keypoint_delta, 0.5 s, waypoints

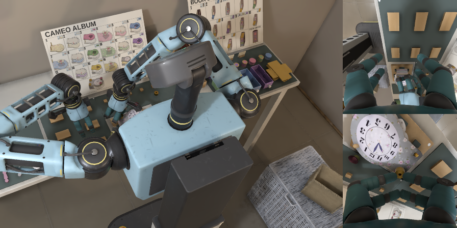R -81 1150 825, -12 99 6, -42 0 -91, 8, tips 19 -12 109, 19 12 109, -19 6 106, -19 -6 106. L -187 1065 715, 16 98 8, -45 0 89, 70, tips 19 43 131, 19 -43 131, -19 -43 131, -19 43 131. Base. Camera 1204, 10 80 59, 99 -12 0

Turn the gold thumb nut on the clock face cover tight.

R500500501503501496503501515t500506496i500491494m500497498r500502498 L500500500502500496498500504t500500500i500500500m500500500r500500500 B500500500
